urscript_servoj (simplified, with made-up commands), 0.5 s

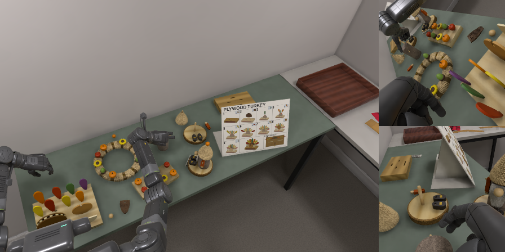R joints 52 28 -16 54 -19 -86 127, 617 -570 125, 55 -33 -77, -52 -86 0, 78, tips 15 0 125, 23 93 125, 6 93 125, -10 40 66, -21 39 60. L joints 71 1 -29 47 65 -94 -77, 598 14 187, 17 -4 -98, 23 97 0, 18, tips 15 -24 124, 15 -70 125, 6 -44 74, -10 -40 66, -22 -39 60. Torso joints 330. Base. Camera -296 -112 1374, 54 -37 -75, -49 -87 7
right: servoj([0.9065, 0.4933, -0.2844, 0.9358, -0.3363, -1.5028, 2.2087])
right: rq_move(48)
right: set_thumb([0.015, 0.000, 0.125])
right: set_index([0.023, 0.093, 0.125])
right: set_middle([0.006, 0.093, 0.125])
right: set_ring([-0.010, 0.040, 0.066])
right: set_little([-0.021, 0.039, 0.060])
left: servoj([1.2310, 0.0192, -0.5131, 0.8184, 1.1399, -1.6366, -1.3491])
left: rq_move(208)
left: set_thumb([0.015, -0.024, 0.124])
left: set_index([0.015, -0.070, 0.125])
left: set_middle([0.006, -0.044, 0.074])
left: set_ring([-0.010, -0.040, 0.066])
left: set_little([-0.022, -0.039, 0.060])
set_torso([0.330])
set_base([0.000, 0.000, 0.0000])

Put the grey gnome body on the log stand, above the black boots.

right: servoj([0.9126, 0.4704, -0.2897, 0.8034, -0.3562, -1.3952, 2.2624])
right: rq_move(50)
right: set_thumb([0.015, 0.000, 0.124])
right: set_ring([-0.010, 0.040, 0.067])
left: servoj([1.2306, 0.0196, -0.5130, 0.8195, 1.1400, -1.6368, -1.3488])
left: rq_move(209)
left: set_thumb([0.015, -0.023, 0.124])
left: set_index([0.015, -0.069, 0.125])
left: set_ring([-0.010, -0.041, 0.065])
left: set_little([-0.021, -0.039, 0.060])
